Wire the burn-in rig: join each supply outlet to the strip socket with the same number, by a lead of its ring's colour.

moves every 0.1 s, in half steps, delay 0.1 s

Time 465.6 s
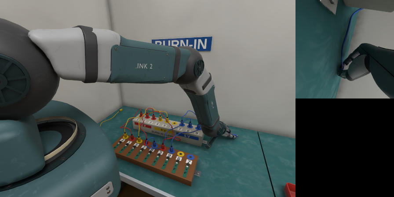C523 R604625407583556497504500600002t515535625i516559626m507543574e523520347

Rt501510497i502487496m500500497
Rt501513496i502485495
R500498500500502503500m500500497
R502492499502504509500t501513496m500500497
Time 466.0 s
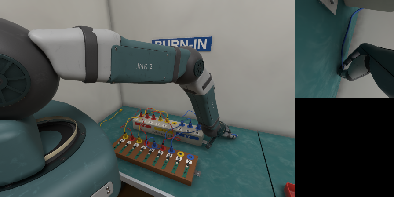C523 R604625407583556497504500600000t515536624i516558626m507543571e523519347

R503486500503508518500t501511497i502488496m500500497
R504478502504512525500t500507498i501492497m500500497
R504474502505514529500t500506498i501494498m500500497
R506474501505516529500i501493498m500500497
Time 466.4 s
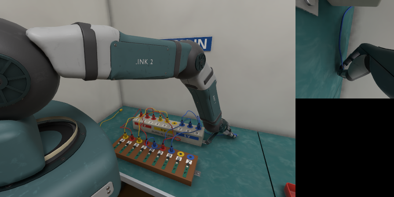C523 R604622407574567493511499599001t515535624i516557626m507543568e524513347

R506474501505516529500i501494498m500501498
R506474501504518528500t501507498
R504480502503516523500
R504486502502512519500
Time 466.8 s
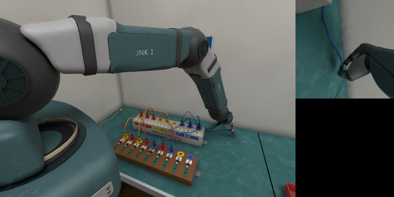C523 R604617406557581487523499597001t515535624i516557626m507544565e525508346

R503492500
R500496500501502504500
hold
R500500500
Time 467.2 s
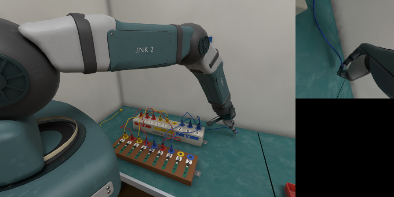C523 R604616407551585486527500596001t515535624i516557626m507544565e525507346

R500498500500500500500
R500496500t500508498i501492498
R500478503504504502500t501511497i502490497m500500499
R499454506506508505500m500500498
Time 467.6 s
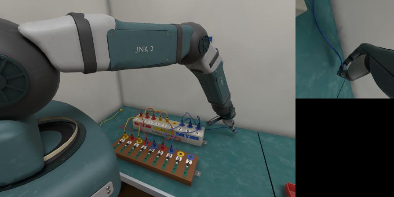C523 R604614407550585486528499596001t515535624i516557626m507544565e525505346

R499424511511512507500
R497402512513514510500i501489496
R494390515517516512500
R489386516517518512500t501512496i502488496m500501499
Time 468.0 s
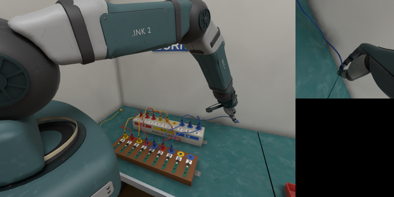C523 R603596410543589490538492592001t515535624i516557626m507544563e523489346

R483388518517516512500
R476390518515516513500
R466394519517514515500t501510497i501489497
R459394522517514515500i501489496
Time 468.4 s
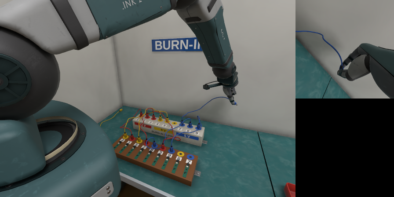C523 R598572414534594497549485586001t515535624i516557626m507545563e517471343

R449400522515512513500t501511497i502488496
R444404523515510513500t501514496i502486495
R442406523515510513500t501512496i502489496
R440406524517510515500t501514495i502487495
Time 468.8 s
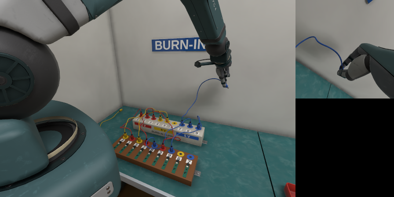C523 R586552419525597506558480579001t515535624i516557626m507545563e507456340

R437408523517510515500t502516494i503484494
R436410519518512517500t501514495i502486495
R431422506518516519500t501510497i502490497
R430440488522518521500
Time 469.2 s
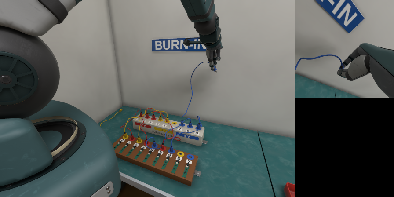C523 R572533422514597517567478571001t516536624i516557626m507545563e497444334

R431472467522522521500t501511497i502488496
R438504447522524521500t501513496i502486495
R448536429519526521500t501516494i502484493
R458556419516526518500t501514495i502486495
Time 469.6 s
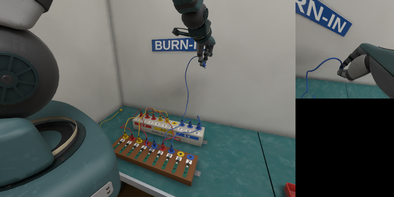C523 R559532412504595531581479554001t515535624i516557626m507545563e489435326

R464568414515526516500t502516494i503485494
R467570415515526516500t501510497i502490497
R467572415517526515500
R468572413515526513500
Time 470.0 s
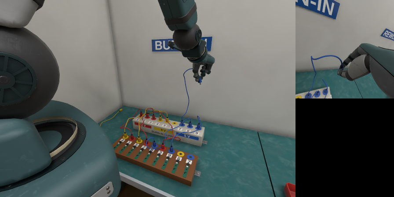C523 R551547395500591542592483535001t516536624i516558626m507545563e489434323

R468574413515526513500
R468574413515526513500
R468576416515526513500
R470580422515526513500
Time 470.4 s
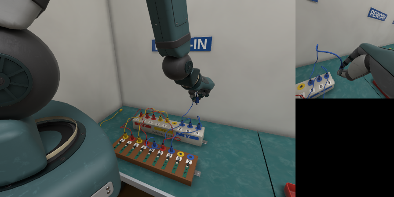C523 R544562377501585553598489515001t516535624i516558626m507545563e496438325

R477590437513522510500
R484600457508514507500
R492610476502508503500
R498612491
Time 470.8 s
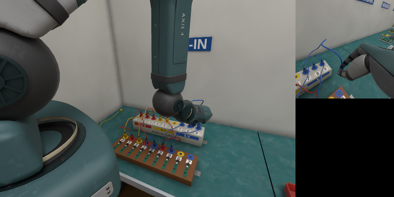C523 R540583368503581558600495503001t516535624i516558626m507545563e512455334

R500608497
R502600499500500500500t501511496i501488496
R500580497t502514495i502486495
R500556497t502516495i503484494
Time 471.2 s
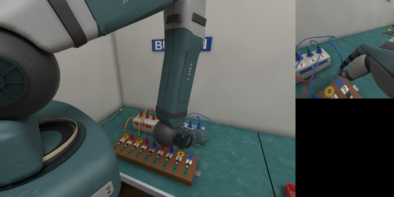C523 R540604367503581559600495503001t516536624i516557626m507545563e521477342

R500530497t501514496i502486495
Rt501510497i501489496
R500500500
hold
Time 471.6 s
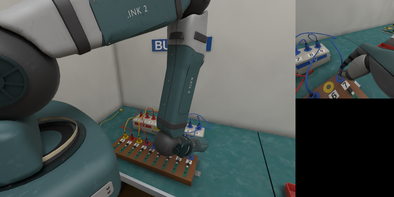C523 R540607367503581558600494503001t516535624i516557626m507545563e522481343

hold
hold
R498510501500498497500
R496520501501498494500
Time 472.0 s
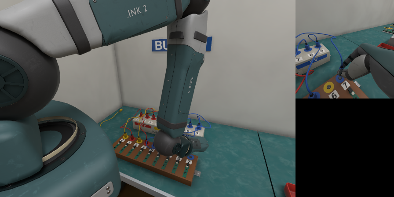C523 R540608367503581559600494503001t516535624i516557626m507545563e523482343

R497522500
R500520500
R500518500500500500500
R498514501
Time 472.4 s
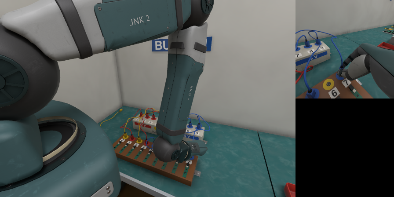C523 R539613367504581559600492504001t516535624i516557626m507545563e524488344

R498510501
R499510498
R499508498t500513496i502488496
Rt500515495i503486495
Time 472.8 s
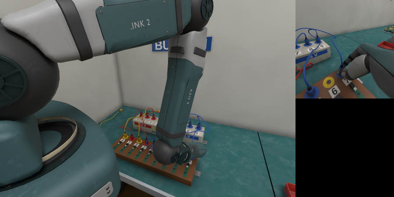C523 R539614367504581559600492504001t517536624i516557626m507545563e524489344

Rt500517494i503483494
Rt500519492i503481492
Rt500521491i503479491
R500506500t500524490i504476489
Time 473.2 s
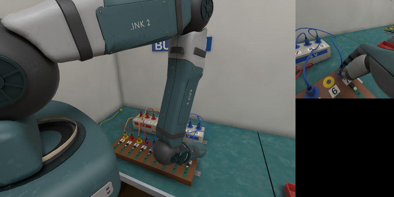C523 R539614367504581559600492504000t517536624i516557626m507545563e524490344

R499510498t501524490i505475489
hold
hold
R498508501
